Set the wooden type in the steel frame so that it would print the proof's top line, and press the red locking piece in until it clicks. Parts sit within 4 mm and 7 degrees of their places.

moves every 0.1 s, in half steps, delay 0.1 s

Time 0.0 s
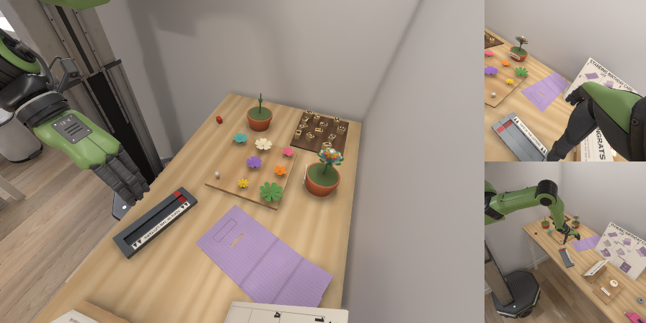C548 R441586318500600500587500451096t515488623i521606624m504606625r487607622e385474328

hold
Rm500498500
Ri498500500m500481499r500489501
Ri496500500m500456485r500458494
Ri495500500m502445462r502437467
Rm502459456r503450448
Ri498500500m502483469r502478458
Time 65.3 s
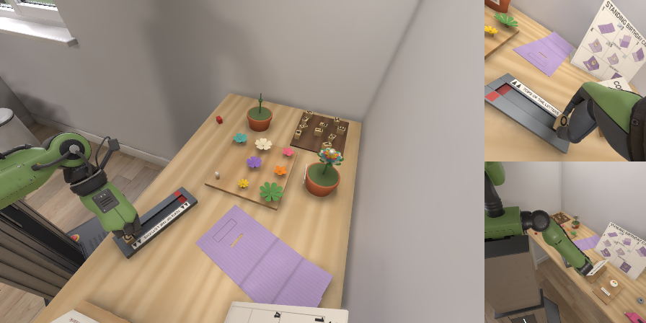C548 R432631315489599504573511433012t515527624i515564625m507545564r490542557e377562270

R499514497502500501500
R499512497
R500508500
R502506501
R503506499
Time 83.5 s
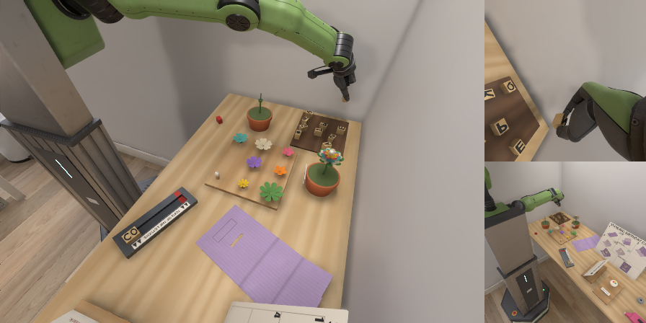C548 R590607425548587488524500597012t515528624i515565625m506545564r490542558e499531394

R496452501e500456500
R496452501e500456500
R496454499e500458500
R496456499e501458498
R496460499e499458497
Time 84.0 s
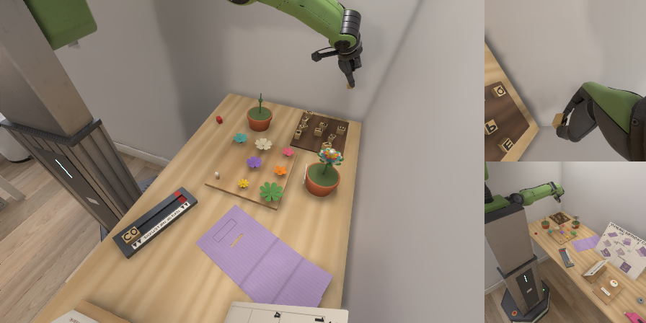C548 R590596425548587488524500597012t515528624i515565625m506545564r490542558e500521394

R496468501e499464496
R497480501e499478497
R500492500
hold
hold
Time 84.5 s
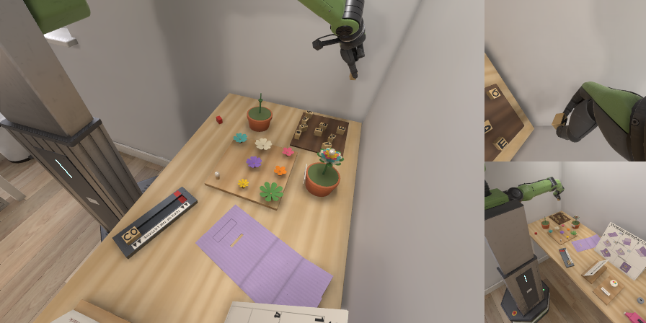C548 R589589425548587487525500597012t515528624i515565625m506545564r490542558e499513393

hold
hold
R494516494498502499500
R488538485494506498500
R481558474491512497500
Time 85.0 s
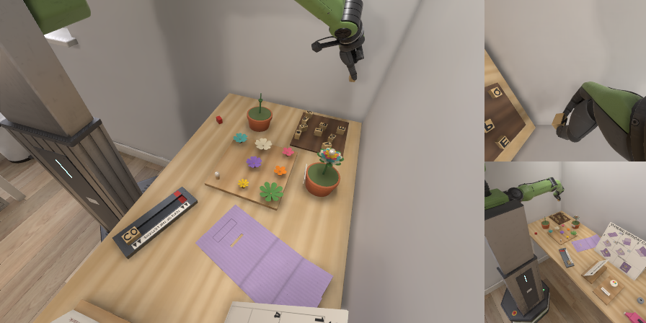C548 R588593424548586485527502596012t515528624i515565625m506545564r490542558e499514392

R475568468487514493500
R467574461486516493500
R460574456486518493500
R458564458486518491500
R458554458486518491500
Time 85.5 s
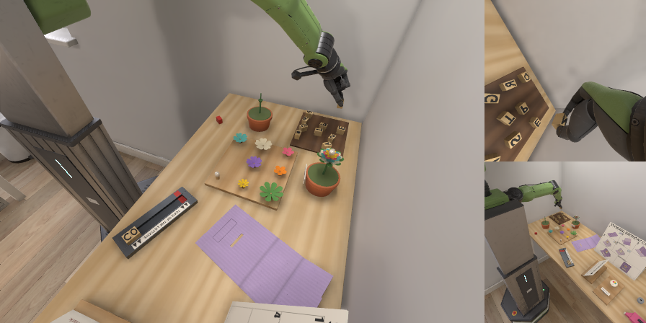C548 R579612412550580466542511590012t515528624i515565625m506545564r490542558e497519387

R460544458488520492500
R458538458489520490500
R457530459491520490500
R455524459491522490500
R455518459491522488500
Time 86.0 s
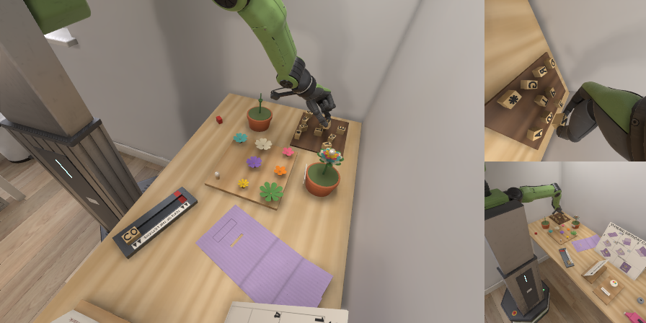C548 R568621401549572451558515580012t515528624i515565625m506545564r490542558e495522383

R451514457492522487500
R450508457491524484500
R447502458491524484500t502508498r500501499
R442500460492522487500
R439498463494522487500
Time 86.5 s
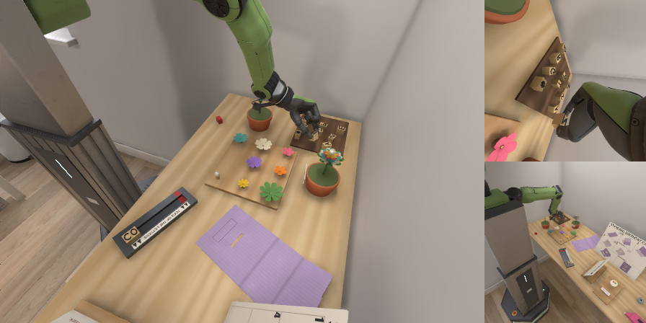C548 R553623389545560434577512563011t516528624i515565625m506545564r490543557e493524377

R433496468496524488500
R425496473496524488500
R417494481499522491500
R414494491502522494500t500507498
R410496502506522496500
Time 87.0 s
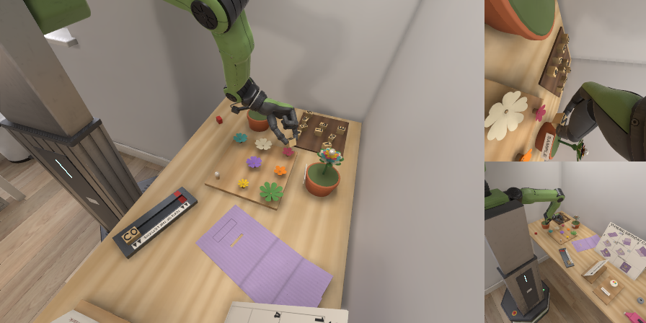C548 R532622383536555425589504546011t516528624i515565625m506545564r490543557e488529370

R405496515509520499500
R404496526514518503500
R405496534518516504500
R408494544521514507500
R412490550523514508500
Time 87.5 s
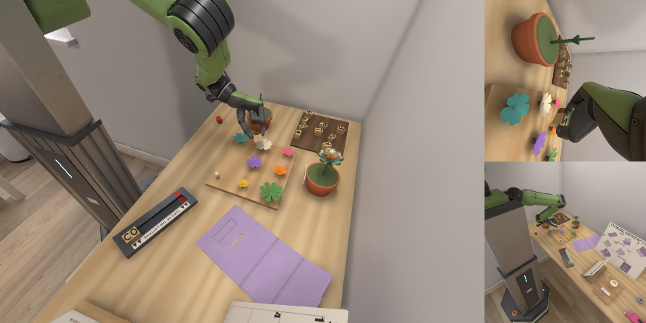C548 R506621391522567429595501531012t516528624i515565625m506545564r490543557e481537363

R416486553523512508500
R419482554524512511500
R428482549522510510500
R441482541521508507500
R457484532515506505500
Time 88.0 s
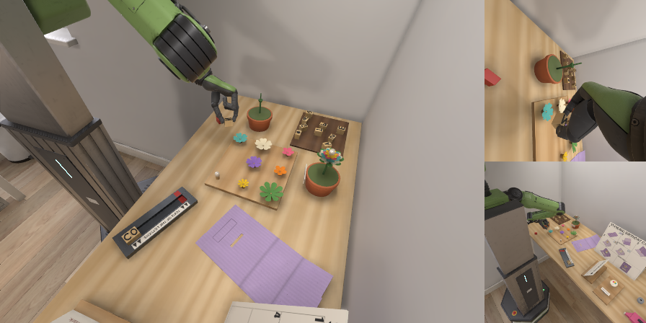C548 R486617404511581442597503522012t516528624i515565625m506545564r490543557e474546360

R469486521509504505500
R483494511506502502500
R494498504
R498500499t499507499
hold
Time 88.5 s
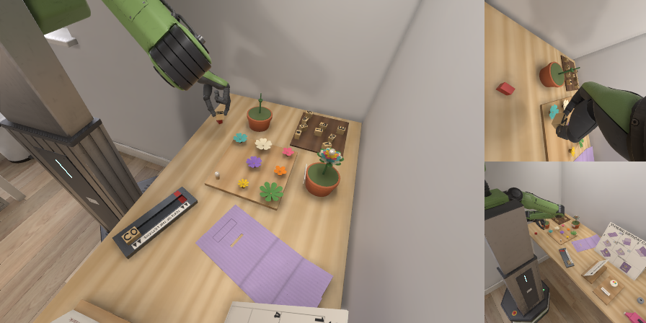C548 R481614408508585447598504520012t516528624i515565625m506545564r490543557e471550360

hold
B500500495
B500500486
B500500474
B500500464
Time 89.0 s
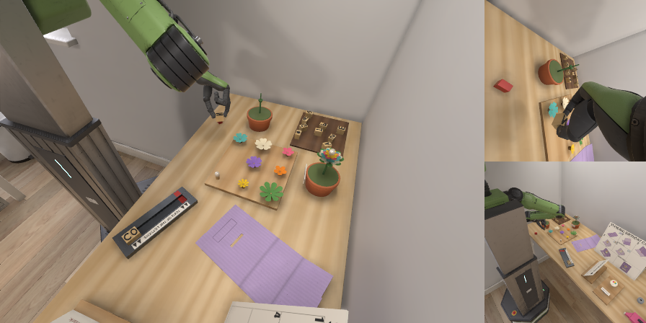C548 R481615404505585447599504516012t515528624i515565625m506545564r490543557e469550356

B500500455
B500500447
R498500499 B500500440
B501500434
R499500497 B501500429
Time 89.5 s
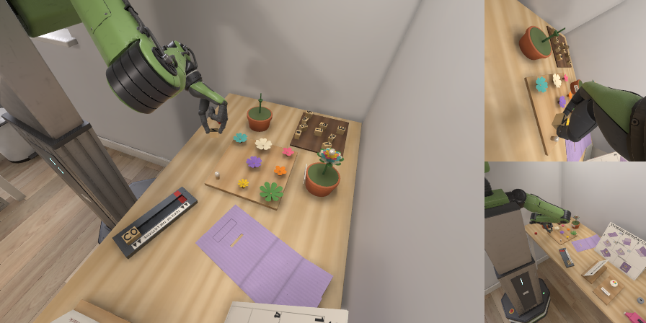C548 R477615381494585447600504495012t515528624i515565625m506545564r490543557e455550337

B501500424
R500500500500502500500 B500500421
B501500420
R498500499500500500500 B501500421
Rt501508498 B501500422
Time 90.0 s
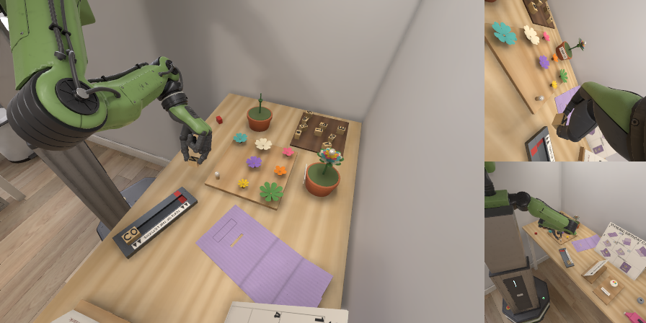C548 R465615354480585451595504468012t515528624i515565625m506545564r490543557e435550319

B501500424
B501500429
R501498503 B501500435
B500500442
B500500449
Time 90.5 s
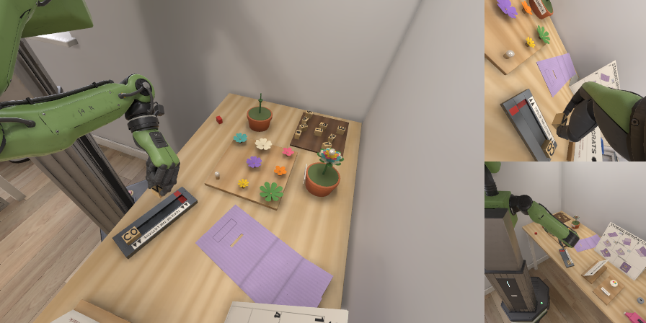C548 R445615329467585458582504443011t515528624i515565625m506545564r490543557e403550303

B501500458
B501501468
B501501477
R502500501 B500501487
R502500501
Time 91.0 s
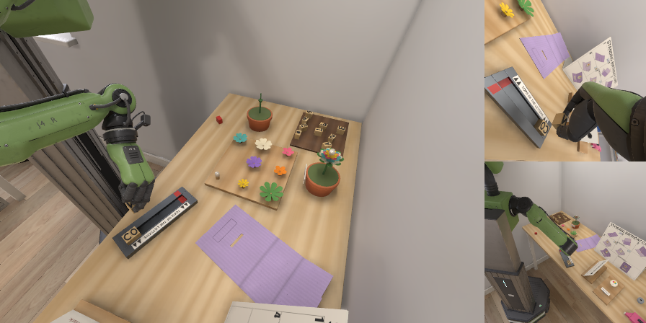C548 R435615321462585462575504434011t515528624i515565625m506545564r490543557e391550300

hold
hold
hold
hold
hold
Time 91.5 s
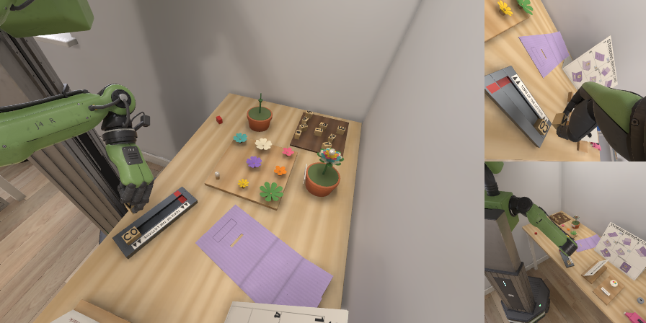C548 R435615321462585462575504434011t515528624i515565625m506545564r490543557e391550300

R500506500 B500500500
R501512498502500501500
R501518496502500501500
R501522496504500501500
R501526496504500501500
R501528496504502501500
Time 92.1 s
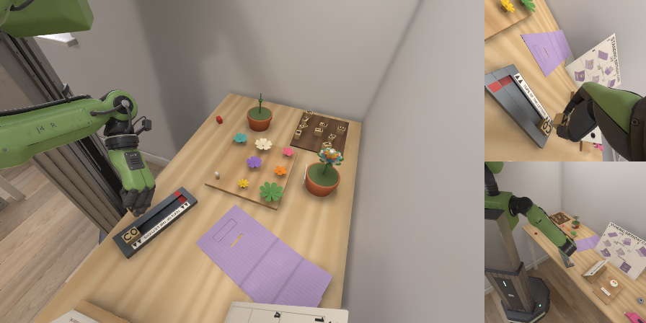C548 R435619321462585464575506434011t515528624i515565625m506545564r490543557e389552302

R501528496504502501500
R501528496504500501500
R499526496504500501500
R499522497504500501500
R501516498
